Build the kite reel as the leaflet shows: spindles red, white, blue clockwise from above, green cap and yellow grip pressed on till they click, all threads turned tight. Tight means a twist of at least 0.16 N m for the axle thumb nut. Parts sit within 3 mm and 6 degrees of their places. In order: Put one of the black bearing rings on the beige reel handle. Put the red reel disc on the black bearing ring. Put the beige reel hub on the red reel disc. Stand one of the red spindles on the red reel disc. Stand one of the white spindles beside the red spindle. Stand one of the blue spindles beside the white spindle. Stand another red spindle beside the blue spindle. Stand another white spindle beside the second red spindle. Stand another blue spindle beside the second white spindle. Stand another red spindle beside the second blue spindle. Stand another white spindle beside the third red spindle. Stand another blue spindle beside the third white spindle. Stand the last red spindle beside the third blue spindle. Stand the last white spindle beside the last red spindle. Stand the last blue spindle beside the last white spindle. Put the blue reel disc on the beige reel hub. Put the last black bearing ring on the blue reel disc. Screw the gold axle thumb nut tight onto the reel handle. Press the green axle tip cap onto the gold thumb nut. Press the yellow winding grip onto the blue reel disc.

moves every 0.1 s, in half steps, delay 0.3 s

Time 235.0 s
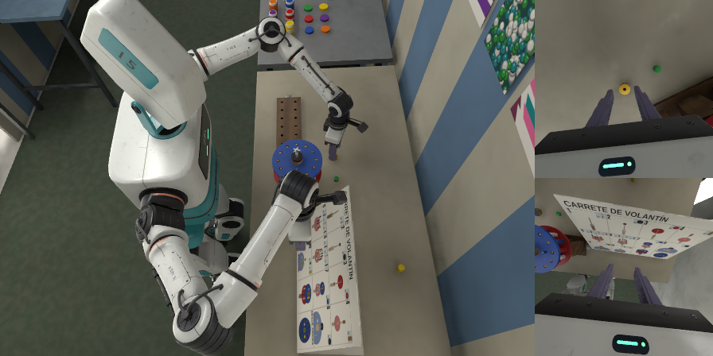C560 R504729335500600500496500400048e460669275 L539797441500600500461500408048e488696485

L500518500
L500508500
hold
hold
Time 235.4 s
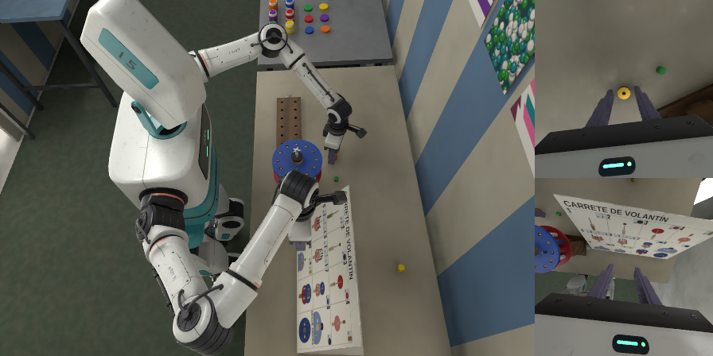C560 R504729335500600500496500400048e460669275 L539803441500600500461500408048e489700484

L500500500500500500469
hold
hold
hold
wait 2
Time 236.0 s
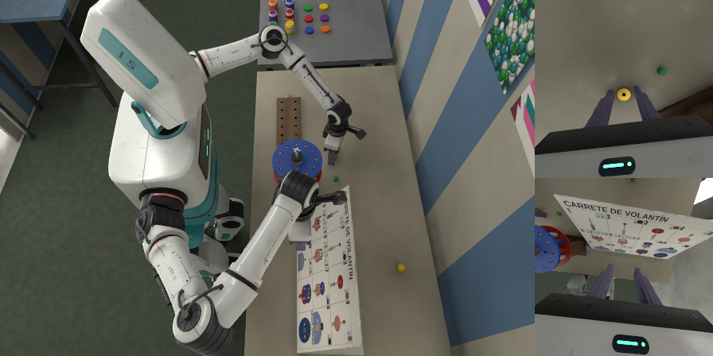C560 R504729335500600500496500400048e460669275 L539804441500600500461500408048e489700484

hold
hold
L500488500
L500472500500496500500
L500450500500486500500e498466504
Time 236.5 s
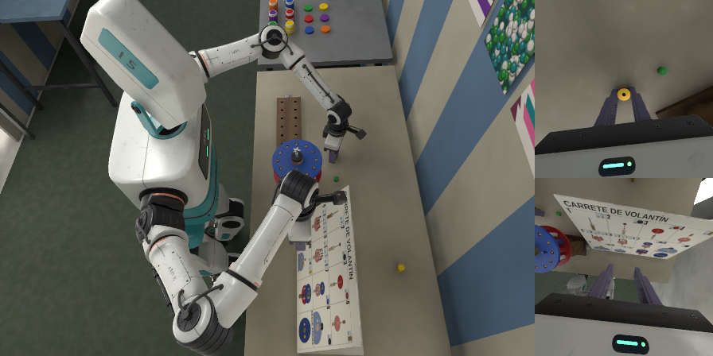C560 R504729335500600500496500400048e460669275 L539804441500600500461500408028e489700484

L499436498498474501500
L495424496498468501500
L491418494501464502500
L490416492501464502500e489448502
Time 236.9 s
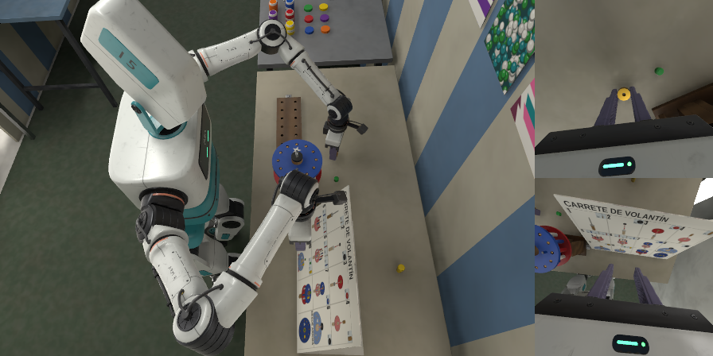C560 R504729335500600500496500400048e460669275 L539794441501600500471500404028e488694486

L488418488501464502500
L484420486500464500500
L482420483500464500500
L477422479498462501500e486452497
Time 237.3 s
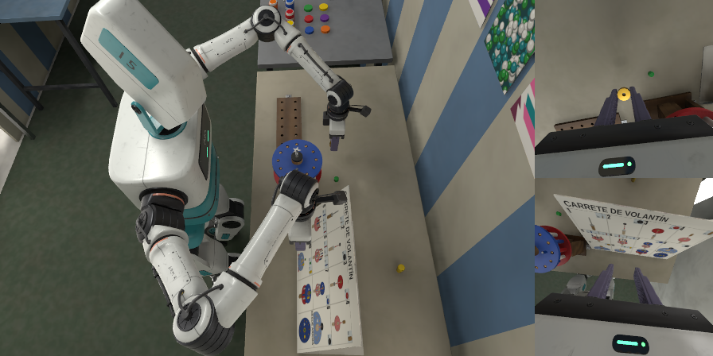C560 R504729335500600500496500400048e460669275 L537776439500600500498500400028e485683487

L473426475499462503500e484452493
L470428471501464502500e485454491
L466432467500464500500e484456489
L461436463500464500500e483456487
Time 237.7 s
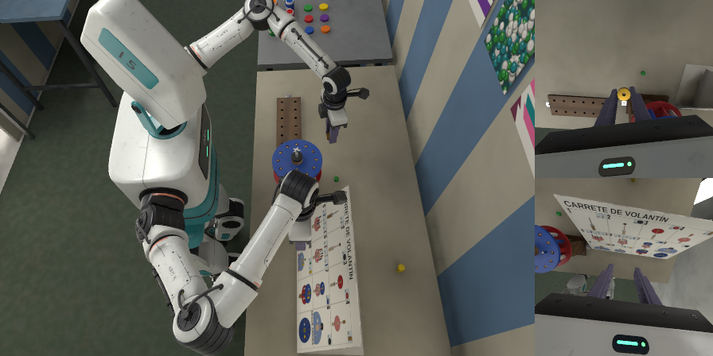C560 R504729335500600500496500400048e460669275 L532759435500600500526500404028e482673487

L457440461498464501500e483458484
L454446456498464501500
L450452453501464502500
L446460451501464502500
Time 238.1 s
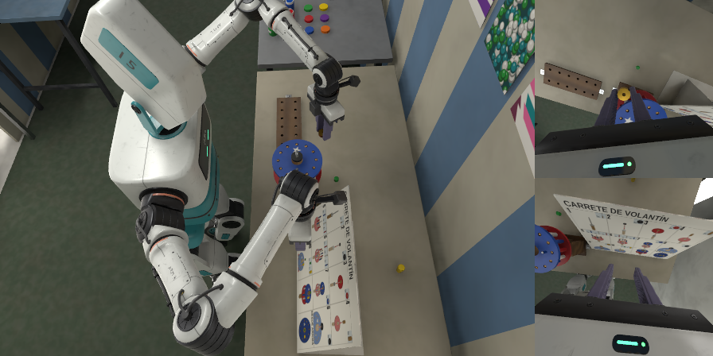C560 R504729335500600500496500400048e460669275 L524745427500600500552500414028e478663485

L446468446498464501500
L447482448498466501500
L451492455498470501500e487472471
L467504469500480500500
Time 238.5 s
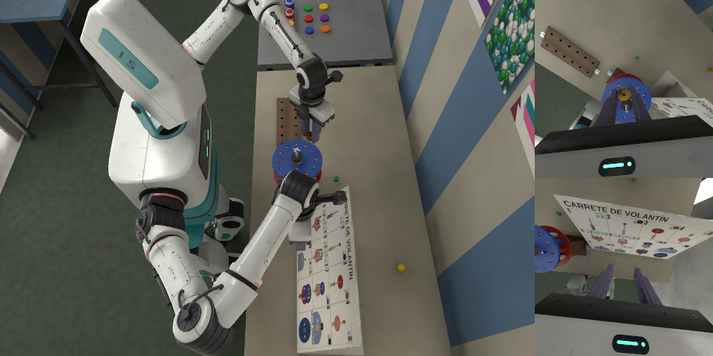C560 R504729335500600500496500400048e460669275 L512736416500600500573500432028e474655480

L483512484500488500500
L494510494
hold
L500500500
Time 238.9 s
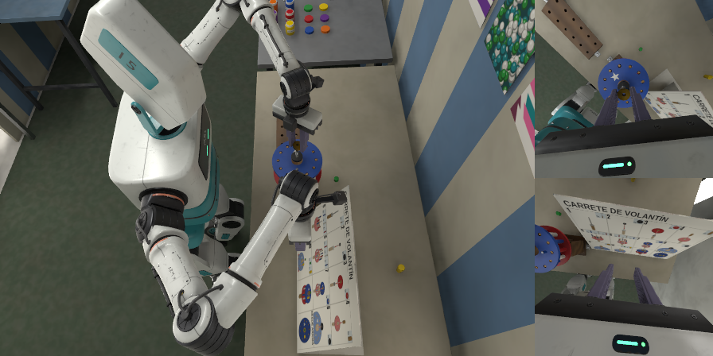C560 R504729335500600500496500400048e460669275 L504736409500600500583500445028e472650475

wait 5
L501504502
L501508502
L500510500
L500510500
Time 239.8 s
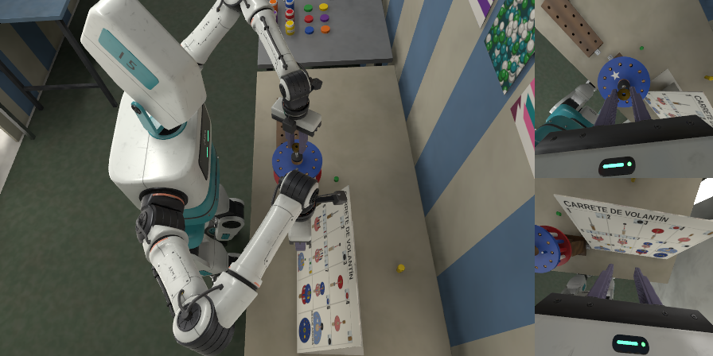C560 R504729335500600500496500400048e460669275 L504737409500600500584500445028e473651475

L500510500
L500510500
L500510500
L500510500
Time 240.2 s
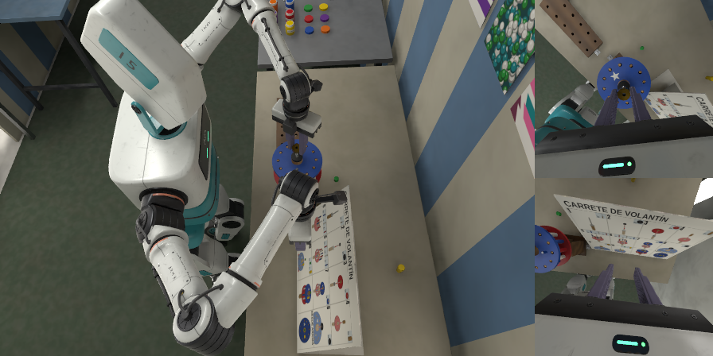C560 R504729335500600500496500400048e460669275 L504739409500600500584500445028e473651475

L500510500
L498510501
L498510501
L500510500
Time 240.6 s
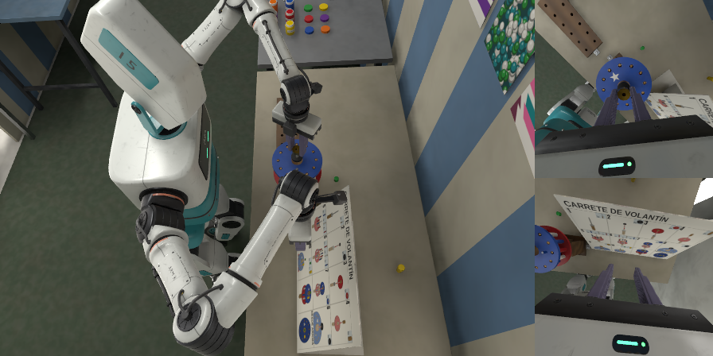C560 R504729335500600500496500400048e460669275 L505741409500600500584500445028e474652475

L502510499
L500510500
L500510500
L500508500
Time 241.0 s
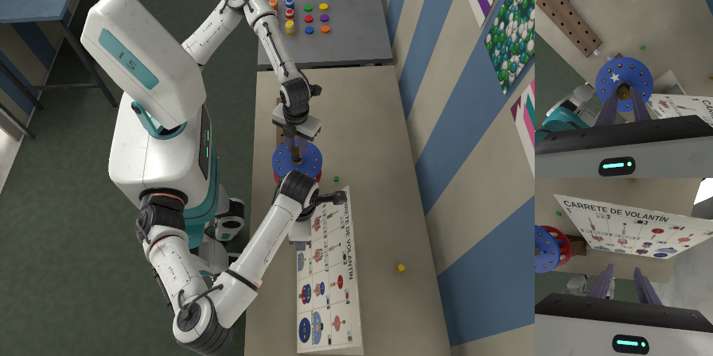C560 R504729335500600500496500400048e460669275 L504743410500600500584500445028e475653475

L500504500
hold
L500500500
hold
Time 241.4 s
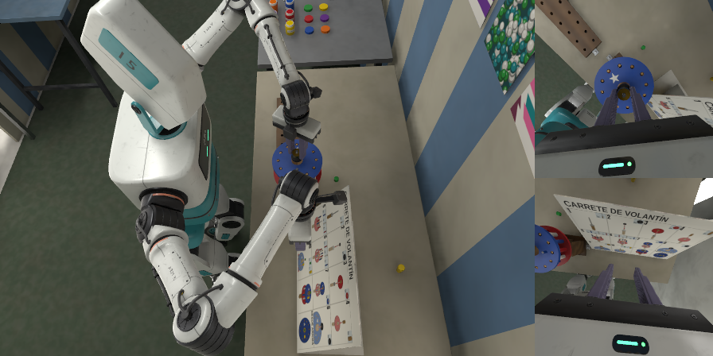C560 R504729335500600500496500400048e460669275 L504745409500600500584500445028e475654474

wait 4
L500502500500514500500
L500502500500536500500
L500502500500568500500
L500502500500594500500e514526515
L500502500500606500500
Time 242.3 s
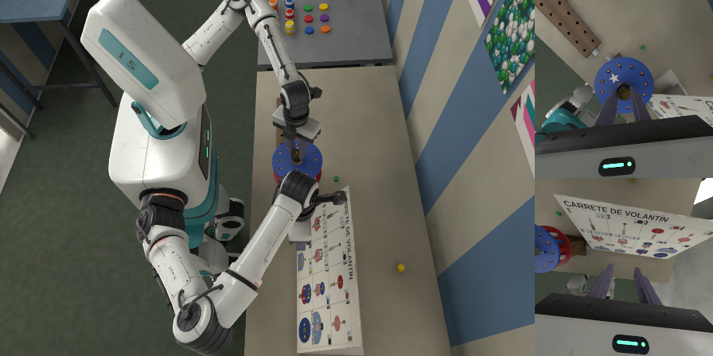C560 R504729335500600500496500400048e460669275 L504745409500600500579500439028e476655475

L498502501500608500500e516530514
L498502501500608500500
L500502500501608502500e514528510
L500502500501608502500
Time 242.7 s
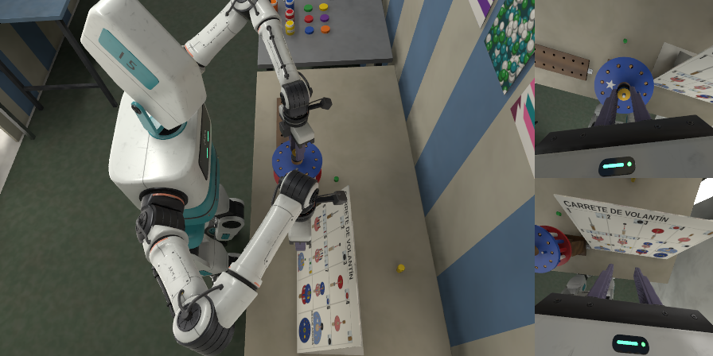C560 R504729335500600500496500400048e460669275 L504745409500600500521500402028e479661478

L500502500500608500500e511526507
L501502502500608500500
L499502503500608500500e510526505
L500502500500608500500
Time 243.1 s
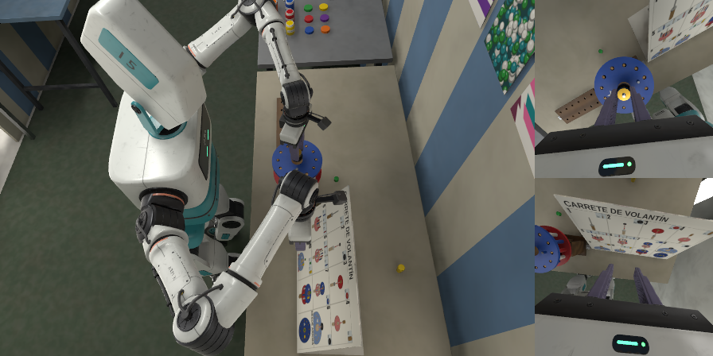C560 R504729335500600500496500400048e460669275 L504745409500600500443500418028e482667481

L500502500500608500500e508520502
L500502500500608500500
L500502500500608500500
L500502500500610500500e507520500
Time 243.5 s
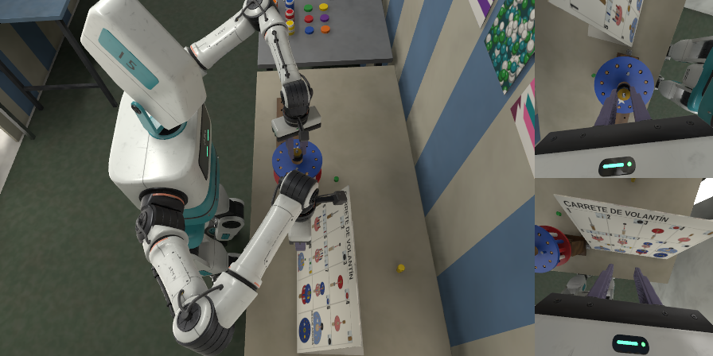C560 R504729335500600500496500400048e460669275 L504745409500600500403500476028e484671482

L501502502500610500500
L501502502500608500500
L501502502500608500500e506518501
L501502502500608500500
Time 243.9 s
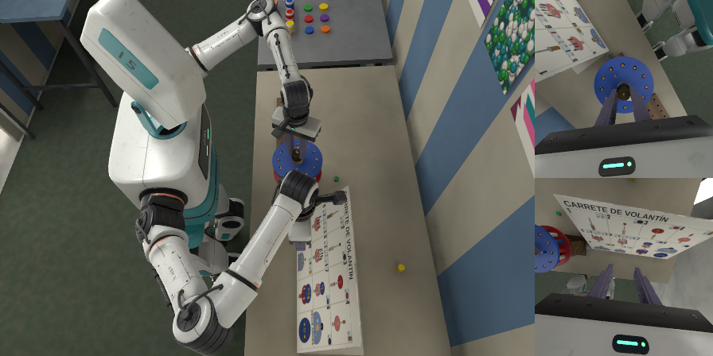C560 R504729335500600500496500400048e460669275 L504745409500600500422500563028e486677482

L500502500502608499500
L500502500502608499500e505514497
L501502502500608500500
L501502502500608500500e503512501
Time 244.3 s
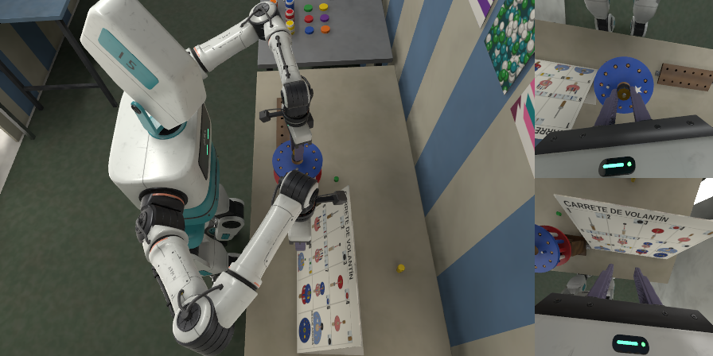C560 R504729335500600500496500400048e460669275 L504745410500600500493500600028e487682483

L500502500500604500500
L500502500500586500500
L502500499500564500500
L500500500500534500500
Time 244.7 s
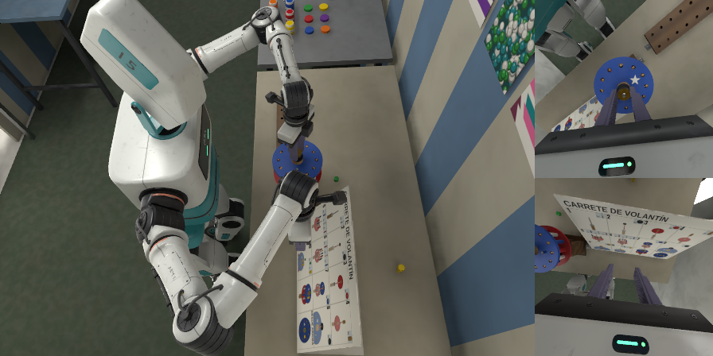C560 R504729335500600500496500400048e460669275 L504745410500600500568500574028e488684483

L500502500500510500510
L500502500500502500509
hold
hold
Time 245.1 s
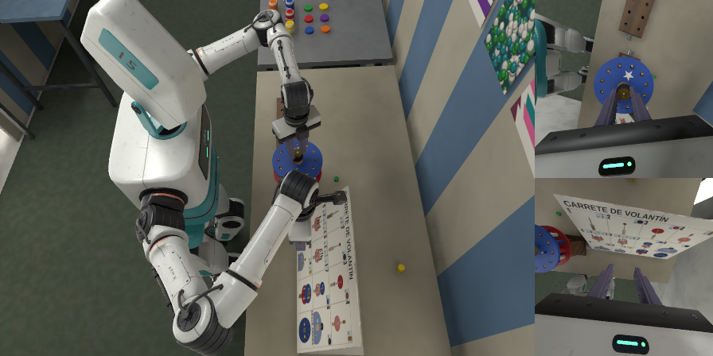C560 R504729335500600500496500400048e460669275 L504745410500600500591500542028e488686483

hold
hold
hold
hold
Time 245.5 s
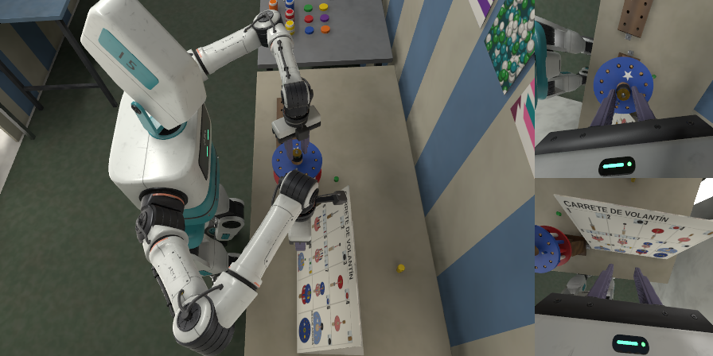C560 R504729335500600500496500400048e460669275 L504745410500600500591500542037e488686483

L500498500500456500500e497488499
L500498500500412500500
L500500500500398500500
L500500500500398500500e496482500
L500500500500398500500
L500500500500396500500
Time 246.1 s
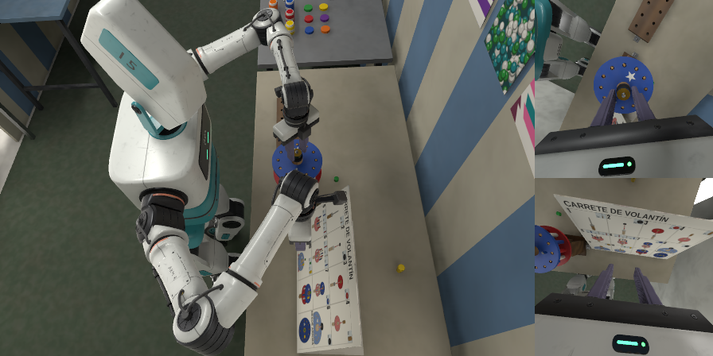C560 R504729335500600500496500400048e460669275 L504745409500600500566500575037e488684483

L500500500500396500500e494480499
L501500502500398500500
L500500500500398500500
L500500500500396500500e495482496
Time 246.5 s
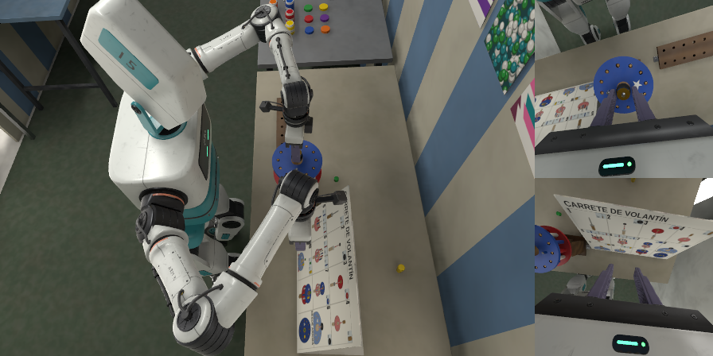C560 R504729335500600500496500400048e460669275 L504745409500600500494500600037e486680483

L500500500501396502500
L500500500501398502500e493478497
L500500500500398500500
L500500500500396500500
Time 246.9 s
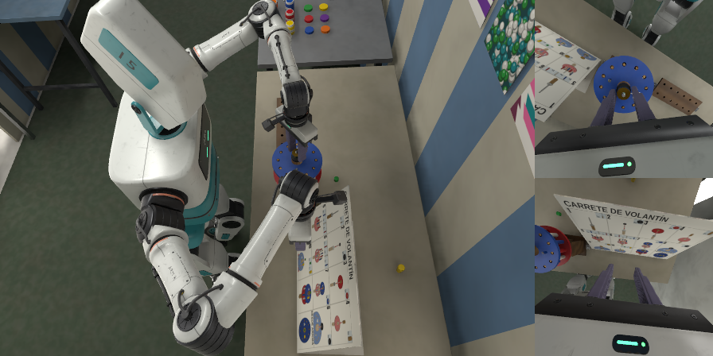C560 R504729335500600500496500400048e460669275 L504745410500600500425500566037e485677482

L500500500500396500500e492478495
L500498500500398500500
L499500498500398500500
L500500500500398500500e490474492
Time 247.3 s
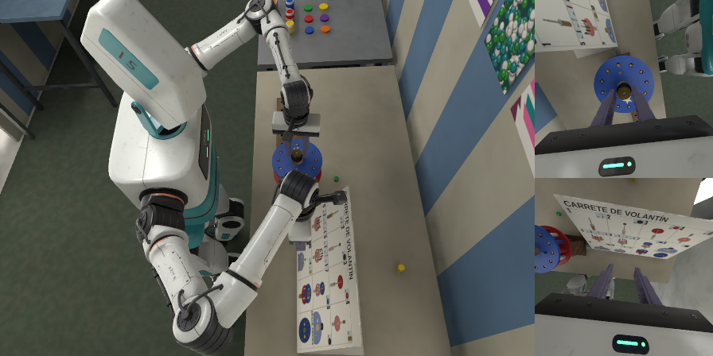C560 R504729335500600500496500400048e460669275 L504745410500600500400500494037e484672482

L500500500500398500500
L500500500500396500500
L500500500500396500500e489474493
L500500500500398500500
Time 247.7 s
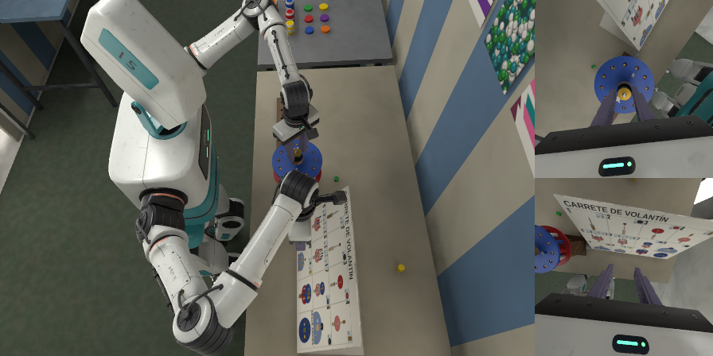C560 R504729335500600500496500400048e460669275 L504745410500600500433500426037e482667480

L500498500500398500500e486472490
L500500500498396501500
L500500500498396501500e485472488
L500500500500404500500
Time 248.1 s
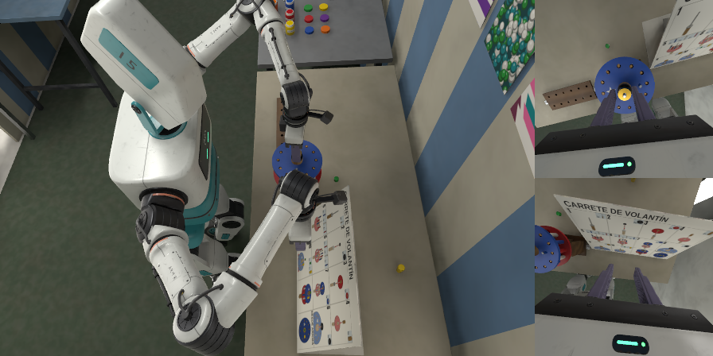C560 R504729335500600500496500400048e460669275 L504745410500600500504500400037e479661478

L500498500500442500500
L500500500500480500500
hold
L500500500500500500480
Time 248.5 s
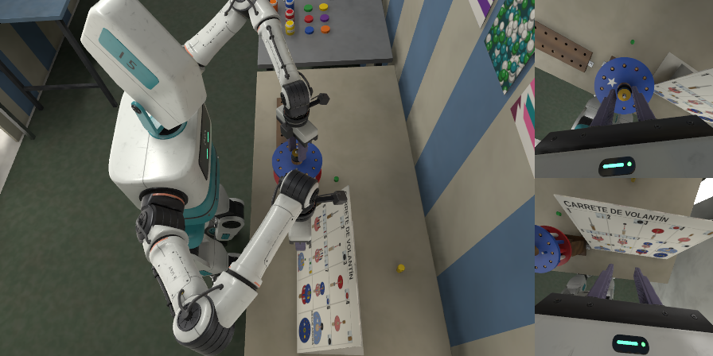C560 R504729335500600500496500400048e460669275 L504745409500600500569500428037e477656476

hold
hold
hold
hold
hold
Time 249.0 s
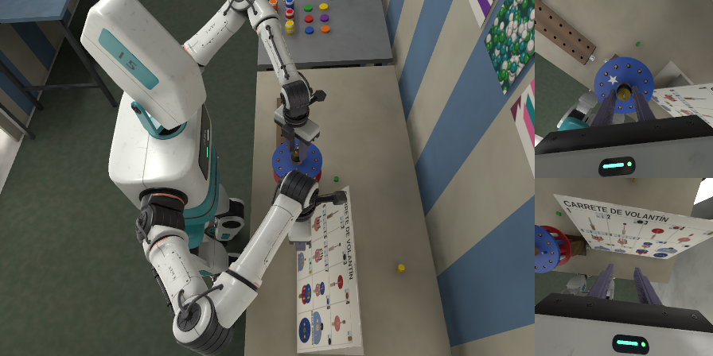C560 R504729335500600500496500400048e460669275 L504745409500600500572500431037e477656476

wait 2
L500502500500516500500
L500502500500536500500
L500502500500566500500e510516508
L500502500500590500500
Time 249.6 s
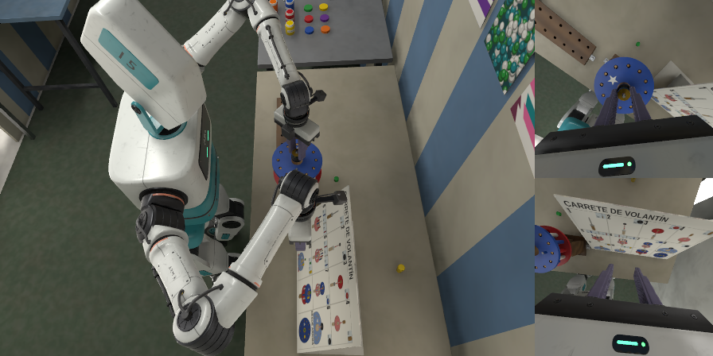C560 R504729335500600500496500400048e460669275 L504745409500600500571500429028e477657476

L498502501500602500500
L498502501500604500500e512528512
L498502501500604500500
L500502500500604500500e511524507
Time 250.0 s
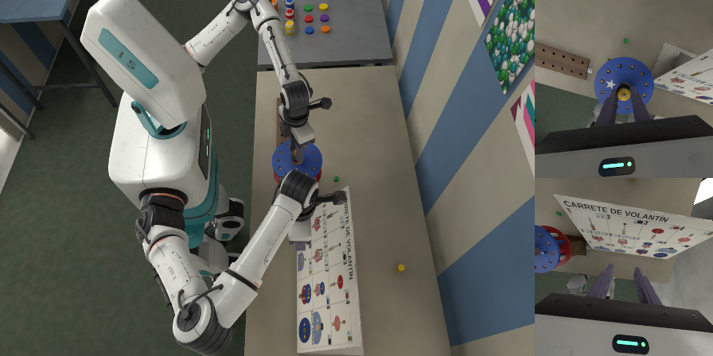C560 R504729335500600500496500400048e460669275 L504745409500600500524500403028e480662479

L500502500501604502500
L501502502500604500500
L501502502500604500500e509524506
L501502502500604500500
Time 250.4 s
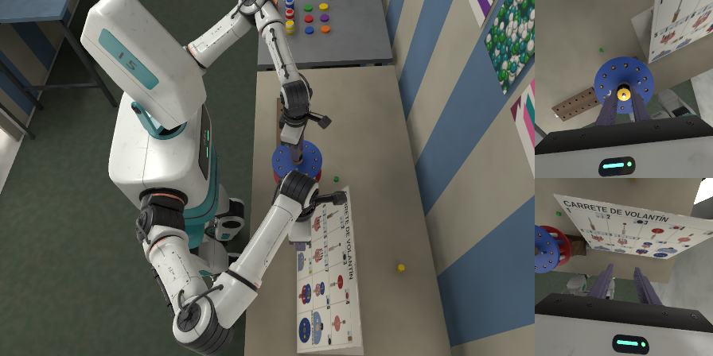C560 R504729335500600500496500400048e460669275 L504745409500600500448500415027e482667480

L500502500502604499500e508520502
L500502500502604499500
L500502500500604500500e507518503
L501502502500604500500
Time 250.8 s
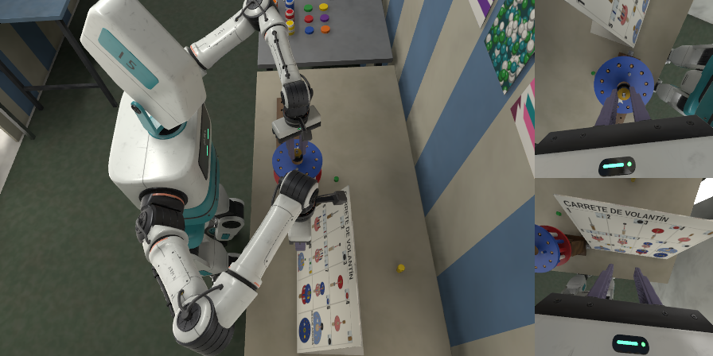C560 R504729335500600500496500400048e460669275 L504745409500600499403500477027e484672482

L501502502500604500500
L501502502500604500500e506518501
L501502502500604500500
L500502500500604500500
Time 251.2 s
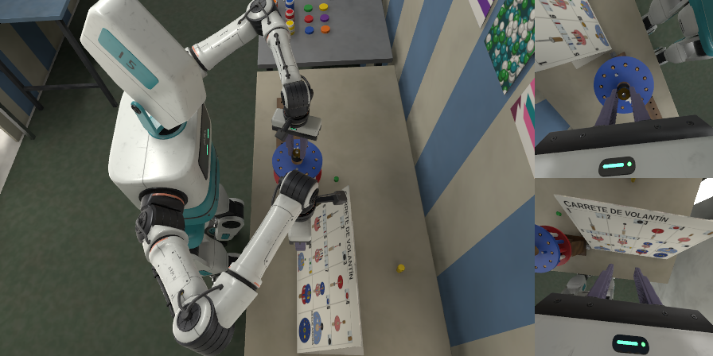C560 R504729335500600500496500400048e460669275 L504745409500600500415500553027e486677482

L500502500500604500500e504516500
L500502500500604500500
L501502502500604500500
L501500502500604500500e504514500
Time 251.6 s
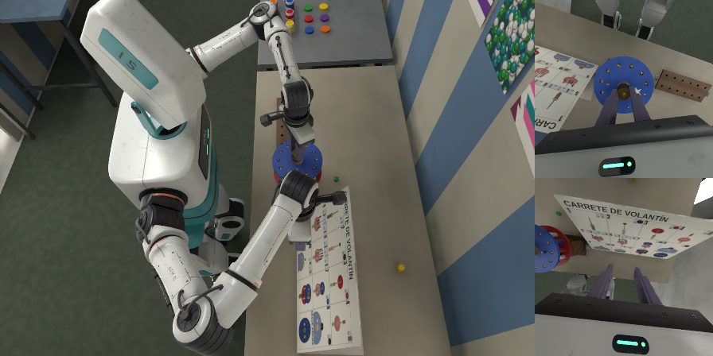C560 R504729335500600500496500400048e460669275 L504745409500600500477500597027e487681482

L501500502500604500500
L500500500500600500500e503510501
L500500500500584500500
L500500500500562500500
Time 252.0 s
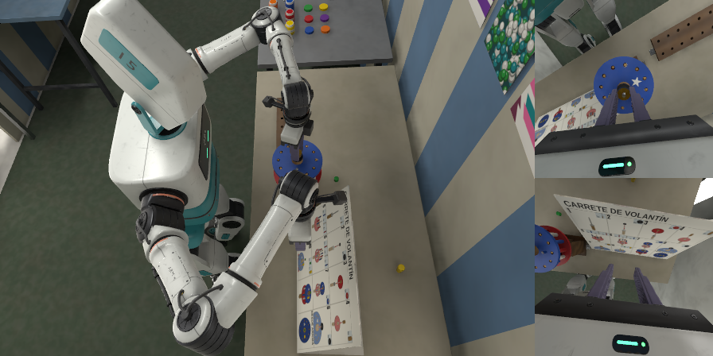C560 R504729335500600500496500400048e460669275 L504745409500600500553500585027e488684483

L500500500500534500500
L500500500500510500510
hold
L500500500500500500500
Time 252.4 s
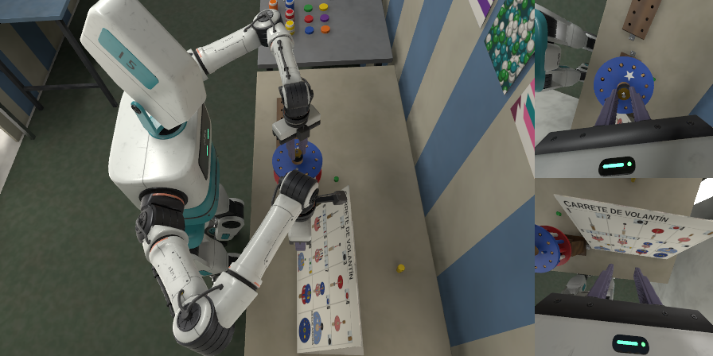C560 R504729335500600500496500400048e460669275 L504745409500600500590500544027e488686483

hold
hold
hold
hold
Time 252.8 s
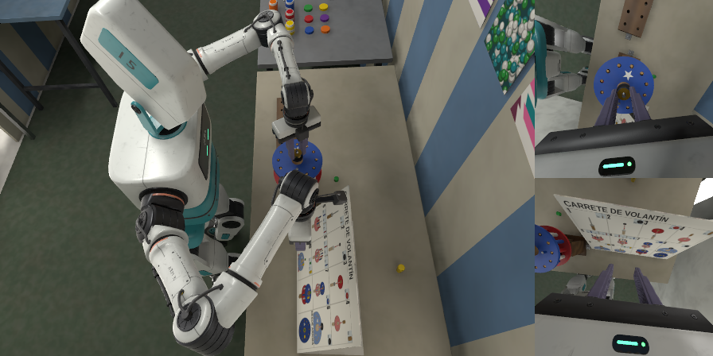C560 R504729335500600500496500400048e460669275 L504745409500600500591500542037e488686483

hold
L500500500500456500500
L500500500500414500500e496484500
L500500500500398500500
L501500502500396500500
L500500500500396500500e496482500
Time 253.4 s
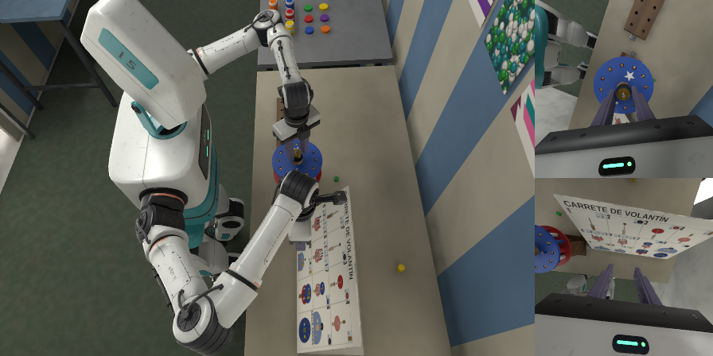C560 R504729335500600500496500400048e460669275 L504746409500600500573500568037e488685483

L500500500500398500500
L500500500500398500500
L500500500500396500500e494480499
L500500500500396500500
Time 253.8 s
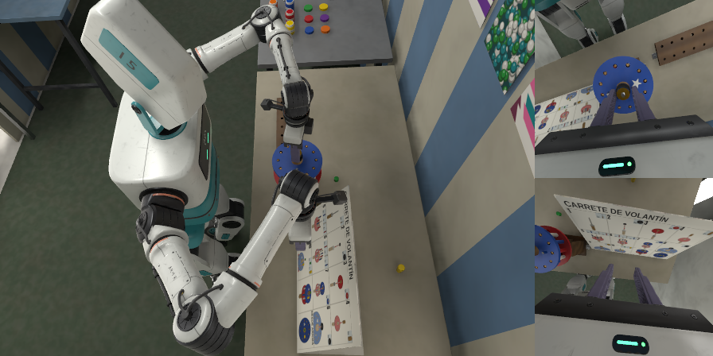C560 R504729335500600500496500400048e460669275 L504745409500600500504500600037e487681483

L500500500501398502500
L500500500501398502500e495482496
L500500500500398500500
L500500500500398500500
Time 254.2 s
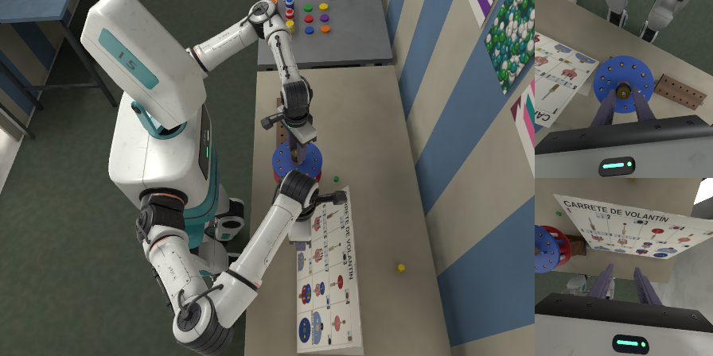C560 R504729335500600500496500400048e460669275 L504746409500600500432500574037e486678483

L500500500500396500500e493478497
L500500500500396500500
L498500501500398500500e491476494
L500500500500398500500
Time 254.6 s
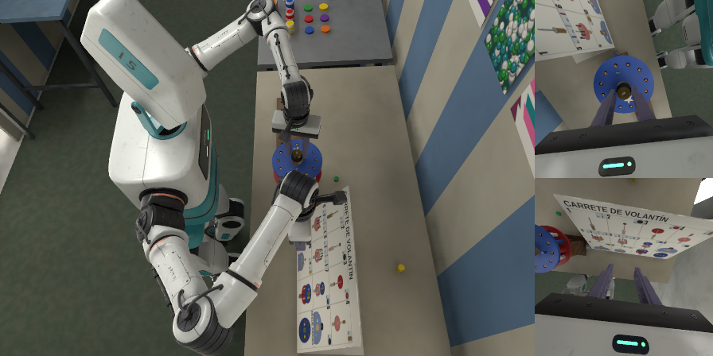C560 R504729336500600500496500400048e460669275 L505746409500600500400500504037e484674482

L499498498500396500500
L500500500500396500500e490474492
L500500500501398502500
L500500500500398500500
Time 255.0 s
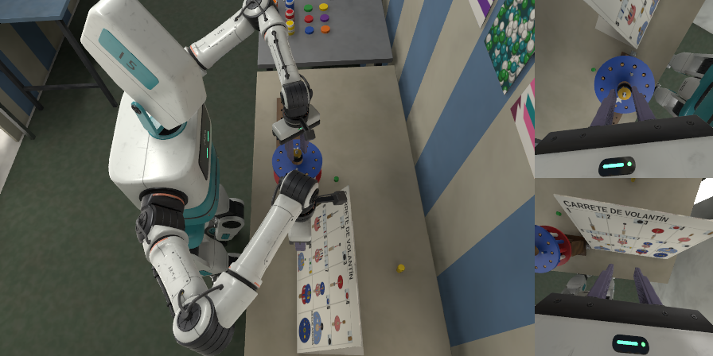C560 R504729335500600500496500400048e460669275 L504745409500600500426500433037e483669481

L500500500500398500500e489474493
L500500500500398500500
L500500500500396500500e486472490
L500500500500396500500
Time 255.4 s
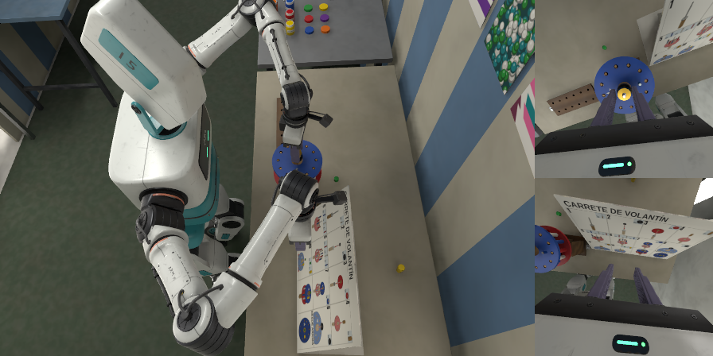C560 R504729335500600500496500400048e460669275 L504746410500600500494500400037e480663479

L500498500500404500500e484472489
L500498500500440500500
hold
hold
